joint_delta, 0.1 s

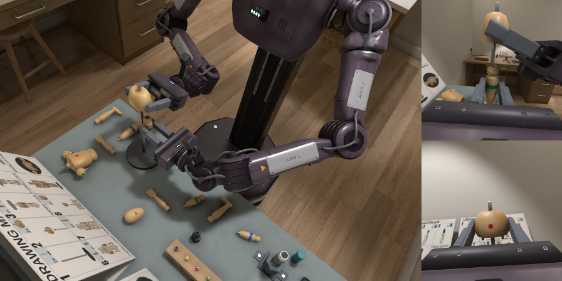R joints 15 26 -64 110 69 -2 6, 543 -99 256, 93 -6 37, -6 -100 0, 63. L joints 48 27 -61 71 -39 44 34, 542 -75 163, -4 -100 0, -100 4 0, 24. Torso joints 722. Base. Camera 887 284 827, -52 -26 -81, -60 79 13

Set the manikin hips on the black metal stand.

R496499499492500506506490 L500500500500500500500476
